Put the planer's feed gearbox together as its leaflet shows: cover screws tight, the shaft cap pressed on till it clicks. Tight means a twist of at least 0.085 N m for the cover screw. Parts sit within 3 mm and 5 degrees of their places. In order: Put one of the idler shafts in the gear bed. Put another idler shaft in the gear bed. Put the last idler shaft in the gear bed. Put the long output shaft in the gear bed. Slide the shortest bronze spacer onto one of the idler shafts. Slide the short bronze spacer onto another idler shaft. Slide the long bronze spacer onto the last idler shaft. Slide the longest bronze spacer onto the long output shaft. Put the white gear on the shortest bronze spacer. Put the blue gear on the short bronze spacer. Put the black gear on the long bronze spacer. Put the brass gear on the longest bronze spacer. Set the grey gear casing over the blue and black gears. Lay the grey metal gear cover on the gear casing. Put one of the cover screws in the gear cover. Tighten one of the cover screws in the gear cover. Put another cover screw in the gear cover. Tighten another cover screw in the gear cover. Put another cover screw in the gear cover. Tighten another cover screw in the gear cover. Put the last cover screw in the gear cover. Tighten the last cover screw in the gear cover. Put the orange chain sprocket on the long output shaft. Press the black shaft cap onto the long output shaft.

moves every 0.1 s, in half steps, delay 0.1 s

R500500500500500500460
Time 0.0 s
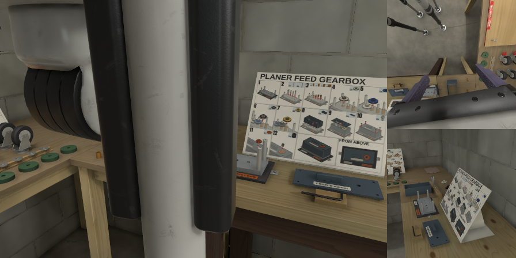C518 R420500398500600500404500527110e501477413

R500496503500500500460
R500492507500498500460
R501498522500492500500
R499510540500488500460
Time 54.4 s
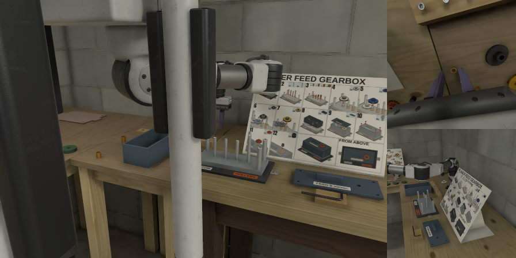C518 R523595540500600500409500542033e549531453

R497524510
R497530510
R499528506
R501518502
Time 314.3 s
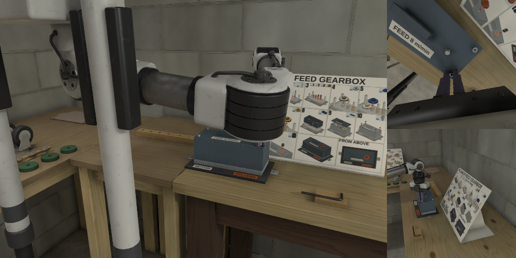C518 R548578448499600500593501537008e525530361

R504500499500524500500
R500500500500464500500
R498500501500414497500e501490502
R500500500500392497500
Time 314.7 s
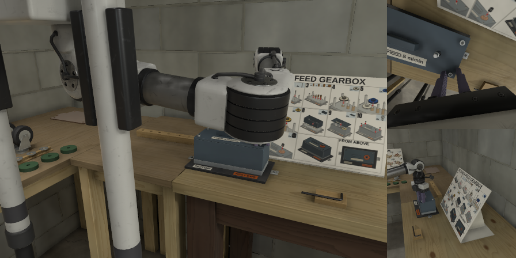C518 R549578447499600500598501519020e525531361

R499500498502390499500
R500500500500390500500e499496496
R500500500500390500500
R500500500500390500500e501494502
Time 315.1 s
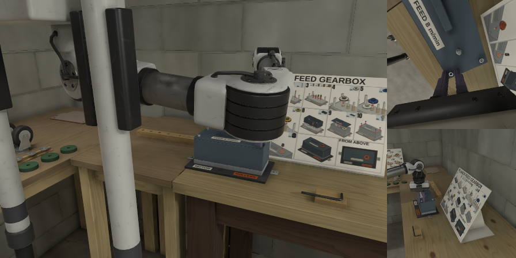C518 R549578447500600501553500584016e525529360

R500498500502390499500
R500500500502390499500e500492500
R500500500502390499500
R500500500499390498500
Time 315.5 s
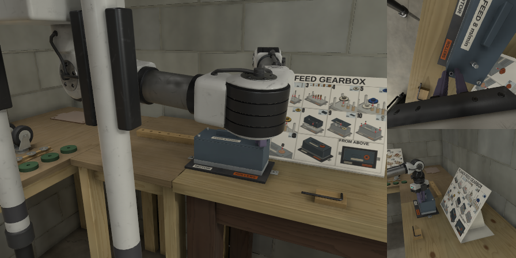C518 R548578447499600501474499597016e525528360

R500500500499390498500e501498502
R500500500502390499500
R500500500502390499500e500492500
R500500500500390500500
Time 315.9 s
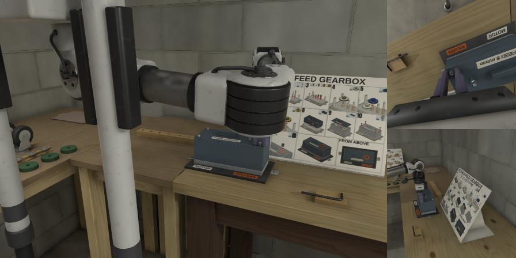C518 R549578448500600501412499547016e525528360

R500498500499390498500
R500500500502390499500e499500498
R500500500502390499500
R502500499500390497500e500492500
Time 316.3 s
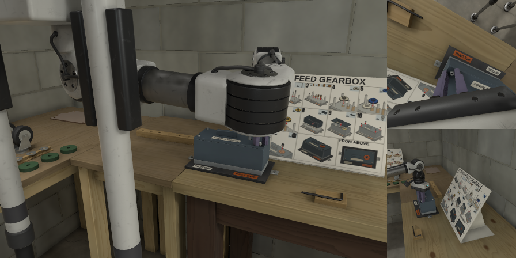C518 R548578448500600501406500467016e525528360

R500500500499390498500
R500500500500390500500
R500500500502390499500e499496498
R500500500502392499500
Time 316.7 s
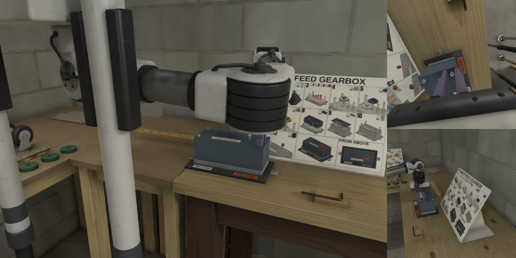C518 R549578448500600500460500408016e525527360

R500500500500392500500
R500500500500390500500e501496502
R500500500502390499500
R500500500502390499500
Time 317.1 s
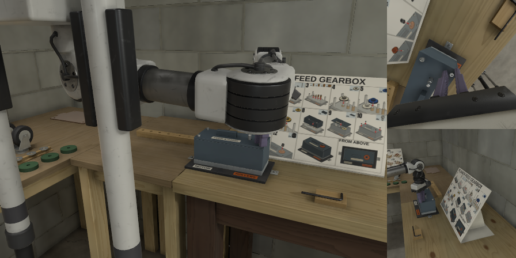C518 R549578448499600500539500408016e525526360

R500500500502396499483e499498498
R500500500500432500500
R500500500500470500500
hold
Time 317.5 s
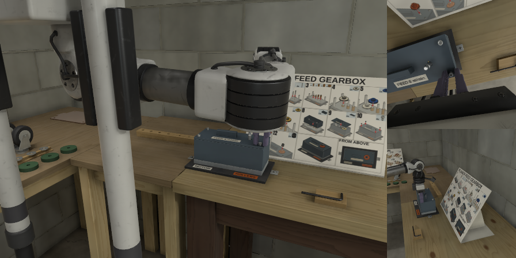C518 R549578447499600500589501455016e525526360

hold
hold
hold
hold
R502500499499546498500
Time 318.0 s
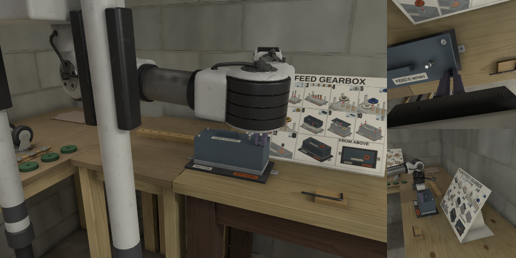C518 R548578448499600501591501458009e525526360

R502500499499592498500e500496500
R502500499500608500500
R502500499500610500500
R502500499498610501500e501500502
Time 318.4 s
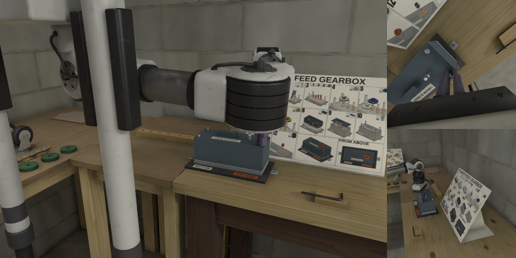C518 R548578448500600501548501412009e525526360

R500500500498610501500
R500500500498610501500e501498502
R501500502500610500500
R501500502500610500500e500500500
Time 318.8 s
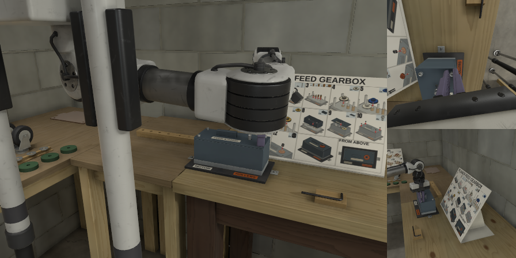C518 R549578447500600500469500405009e525527360

R501500502500610500500
R501500502501610502500e499502498
R501500502501610502500
R502500503500610500500e501500502
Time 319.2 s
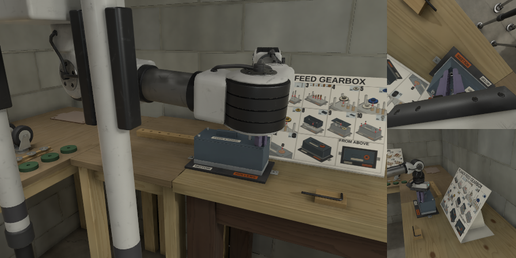C518 R548578447500600500409500459009e525527360

R502500503500610500500
R502500503500610500500e501500502
R502500503500610500500
R502500503500610500500e501500502
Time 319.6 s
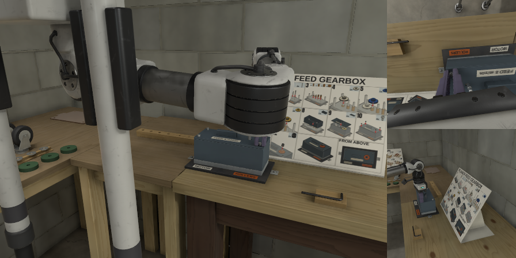C518 R548578447500600500408500538009e525528360

R505500504500610500500
R504500502500610500500
R504500502502610499500e499502498
R504500502502610499500
